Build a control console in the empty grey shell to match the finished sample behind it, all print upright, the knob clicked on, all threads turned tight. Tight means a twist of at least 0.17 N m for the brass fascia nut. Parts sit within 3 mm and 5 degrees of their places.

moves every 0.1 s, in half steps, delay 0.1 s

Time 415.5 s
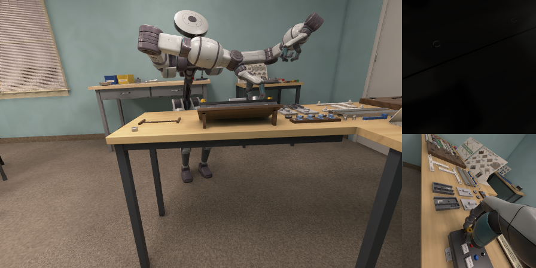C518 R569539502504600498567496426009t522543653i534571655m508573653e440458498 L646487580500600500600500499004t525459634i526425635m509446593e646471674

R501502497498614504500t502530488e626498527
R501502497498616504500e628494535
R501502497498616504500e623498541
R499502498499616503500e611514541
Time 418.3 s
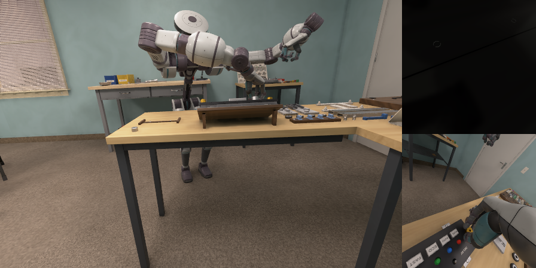C518 R569539502503600503588496547009t521542653i534570654m509574654e439455499 L646487580500600500600500499004t525459634i526425635m509446593e646471674

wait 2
Rt502523492i498489496m500489495
Rt501508498i499496499m500496499
Rt500499500i500501500m499500500
Rm500501500
Ri500501500
Rt500500499m500501500
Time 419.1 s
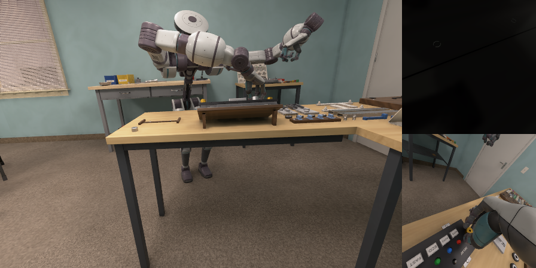C518 R569539502503600503588496547013t520540653i534572655m508576654e439455499 L646487580500600500600500499004t525459634i526425635m509446593e646471674

Rt500498500i499503500m500503500
Rt500496499i499504499m500504499
Rt500496500i499505499m500504499
Rt500498500m500501500
R500500500500496500500i500501500m500499500
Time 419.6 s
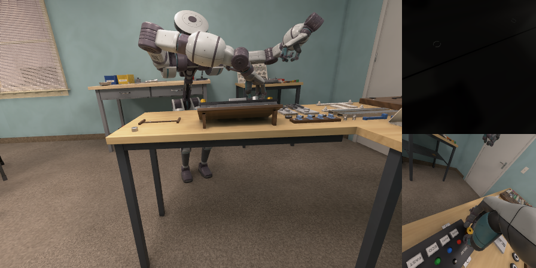C518 R569539502503600503588496547020t520537652i533576654m509580653e439455499 L646487580500600500600500499004t525459634i526425635m509446593e646471674

R502498499499478498500i501502501m500498501
R503496498499452498500t501501501
R503494498500424500500m500500501
R502492499499402503500i500501500
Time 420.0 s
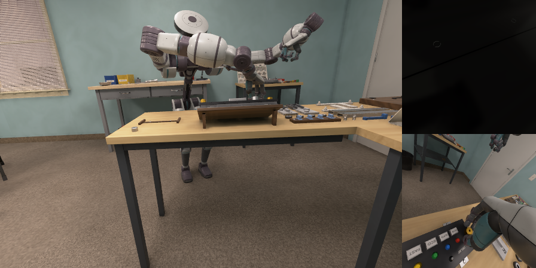C518 R569539502504600503578495562022t520536653i534578655m509579654e442461498 L646487580500600500600500499004t525459634i526425635m509446593e646471674

R503492501499388503500
R505492504499384503500
R505494504499384503500
R504498502498384504500e631518555
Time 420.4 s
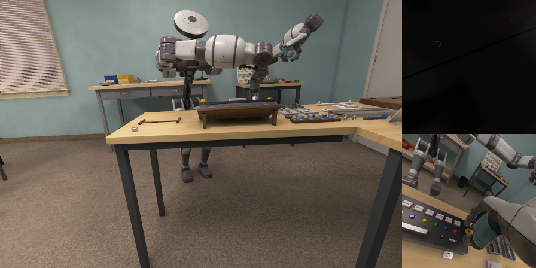C518 R569537501502600504510495599021t521537653i534579655m509579655e466470503 L646487580500600500600500499004t525459634i526425635m509446593e646471674

R504500502496390505500
R504502502496396505500e593472550
R504500502496396505500e576436549
R502498503495392503500e553426540
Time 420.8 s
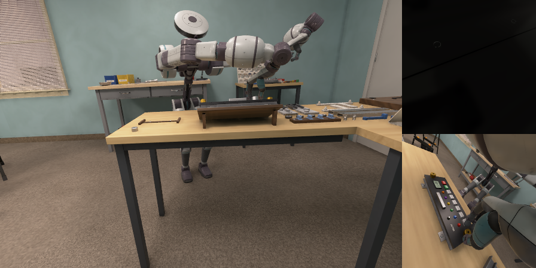C518 R569537501499600504434496575021t521537653i534579655m509579655e488470513 L646487580500600500600500499004t525459634i526425635m509446593e646471674

R499498503495388503500
R498498501497386502500e496470500
R499500503497384502500e469494481
R501500502497384499500e448512466
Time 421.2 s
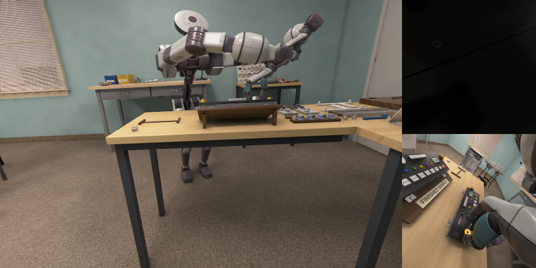C518 R569537502496600501400496502022t521537653i534579655m509579655e493458517 L647487580500600500600500499004t525459634i526425635m509446593e646471674

R501498502497384499500e431518458
R498498501497384499500e420496458
R498498501496384498500
R498498501498384497500
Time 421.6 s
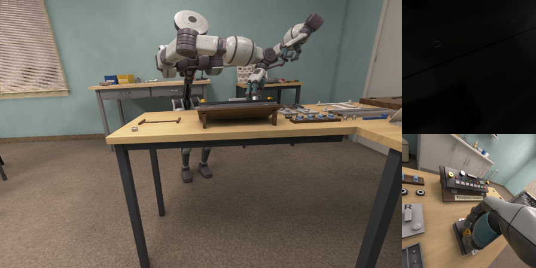C518 R569537502497600498435496424022t521537654i534579655m509579655e480460509 L646487580500600500600500499004t525459634i526425635m509446593e646471674

R498500504499384498500e386482461
R498498501501384497500
R497502499501386497500
R496504500501390497500
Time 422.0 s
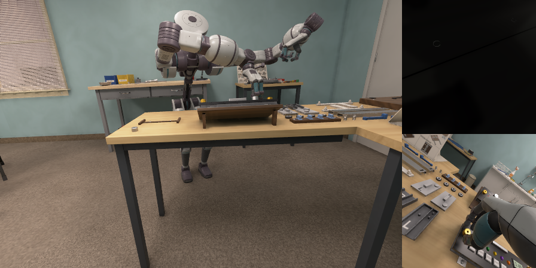C518 R569537502500600496515496401022t521537654i534579655m509579655e458454502 L646487580500600500600500499004t525459634i526425635m509446593e646471674

R496506500502396496500
R497506499502406496500
R499508498503416498500e441488497
R500508500503426498500e468480501
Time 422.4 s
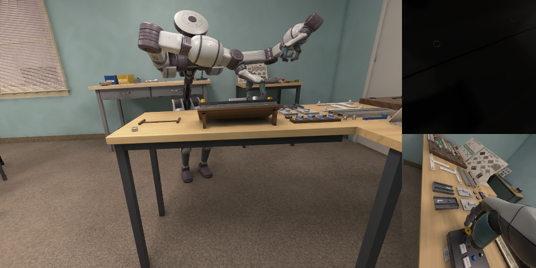C518 R569538502502600496580496440022t521537654i534579655m509579655e437455498 L646487580500600500600500499004t525459634i526425635m509446593e646471674

R502502499502438496500e477490500
R501502497502462496500
R501500497503486498500
hold
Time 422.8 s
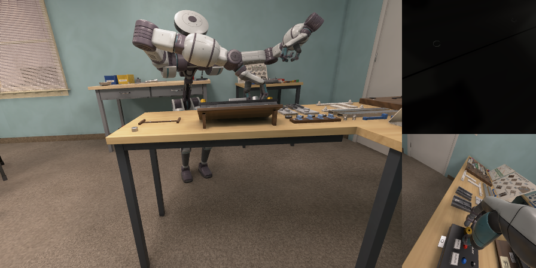C518 R569539502503600498598496478022t521537653i534579655m509579655e432453499 L646487580500600500600500499004t525459634i526425635m509446593e646470674

hold
Rt500502500i500499500m500499500
Rt500505500i500495500m500495500
Rt500506500
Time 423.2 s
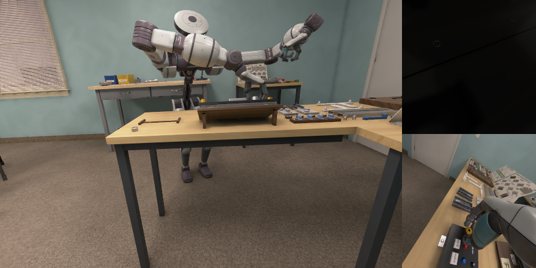C518 R569539502504600500598496481020t521538653i534579655m509579655e432453498 L646487580500600500600500499004t525459634i526425635m509446593e646470674

Rt500501500i500495500m500495500
Ri500494500m500494500
Rt500505498i499498499m500498499
R500502500t502519494i498493497m500494496
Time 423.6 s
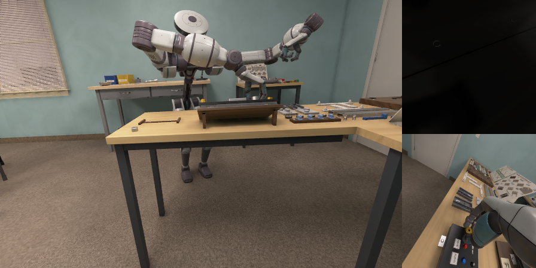C518 R569539502504600500598496481014t521539654i534574655m509574655e432453498 L646487580500600500600500499004t525459634i526425635m509446593e646470674

Rt503530489i497489495m500490494
Rt504535486i497485494m499487493
R500500500500518500500t504533487m499487494
R501500502500542500500
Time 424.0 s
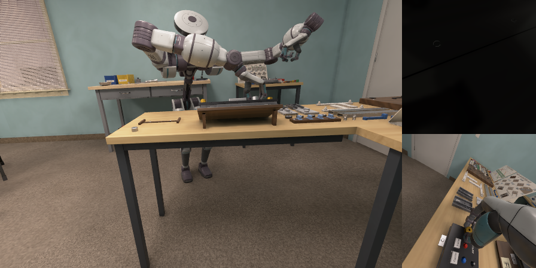C518 R569540502504600500598496479010t521543653i533574654m508571653e432453498 L646487580500600500600500499004t525459634i526425635m509446593e646470674

R502500503500562500500i497484494e511532495
R503500501500578500500e524558492
R503500501499588498500
R504500500497598499500
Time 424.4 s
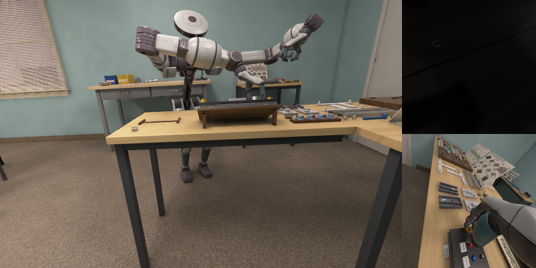C518 R569540502504600499576497435009t521543653i533574654m508571653e435459498 L646487580500600500600500499004t525459634i526425635m509446593e646470674

R504500500497608502500
R504500500498612504500
R503500498498616504500
R503500498498616504500e625514537
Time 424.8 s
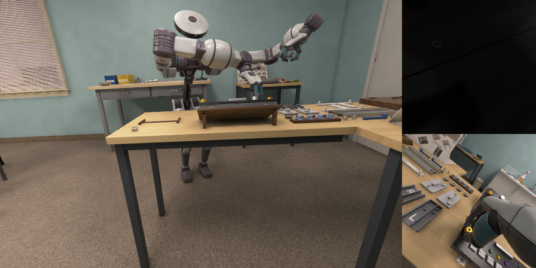C518 R569540502502600497506497400009t521543653i533574654m508571653e455462500 L646487580500600500600500499004t525459634i526425635m509446593e646471674

R502500496498616504500e615516541
R502500496498618504500e605524543
R500502496500618504500e598494547
R500502496500616504500e589460551
